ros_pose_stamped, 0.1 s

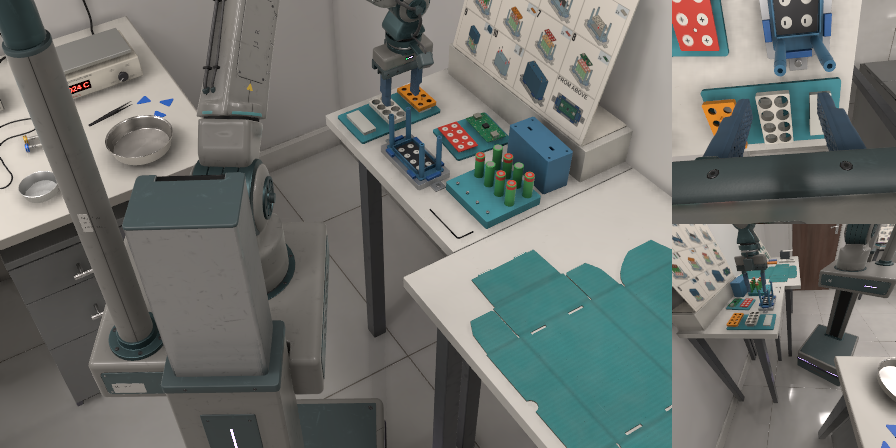R 522 -269 916, 7 5 -100, -50 86 0, 56. Base. Camera -835 -232 1899, 71 6 -70, 2 -100 -6
pose: {position: {x: 0.5217, y: -0.2689, z: 0.9159}, orientation: {x: -0.260, y: 0.965, z: 0.013, w: 0.041}}
gripper: {position: 0.0565}
base: {forward: 0.0000, left: 0.0000, turn_left: 0.000}

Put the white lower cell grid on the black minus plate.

pose: {position: {x: 0.5721, y: -0.2546, z: 0.8969}, orientation: {x: -0.264, y: 0.964, z: 0.007, w: 0.019}}
base: {forward: 0.0002, left: 0.0000, turn_left: 0.000}
